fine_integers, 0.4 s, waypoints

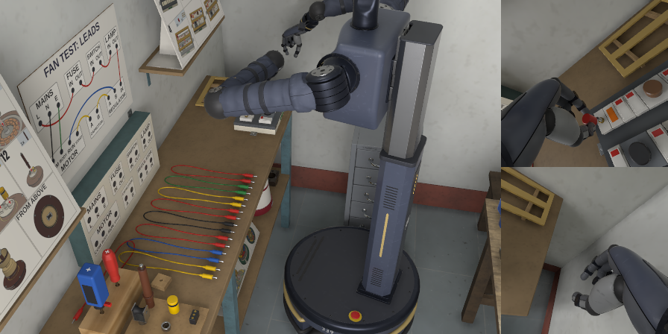R 464 -448 912, 1 0 -100, 100 -7 1, 12, tips 15 28 125, 15 66 125, 6 44 74, -10 40 66, -21 39 60. L 461 -36 898, 0 0 -100, -98 -22 0, 5, tips 15 -32 124, 16 -60 125, 7 -44 66, -10 -41 58, -21 -40 53. Base. Camera -339 1420 1947, 37 -68 -63, -89 -45 -3
46440,-44775,91203,22950,21402,65,1195,1533,2773,12453,1509,6580,12525,614,4357,7408,-997,4021,6570,-2130,3922,5970,46080,-3573,89812,-24462,19657,16,475,1525,-3229,12405,1615,-6003,12538,658,-4405,6629,-954,-4080,5835,-2124,-4005,5347,0,0,0

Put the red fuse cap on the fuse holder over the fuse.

46409,-44708,91221,22945,21402,59,1196,1520,2781,12451,1474,6568,12504,614,4338,7472,-1003,4020,6569,-2152,3929,5950,46536,-3989,89589,-24461,19680,-104,0,1694,-4328,12093,1757,-4949,12210,661,-4506,6320,-1051,-4221,5659,-2126,-4114,5131,1,0,-4
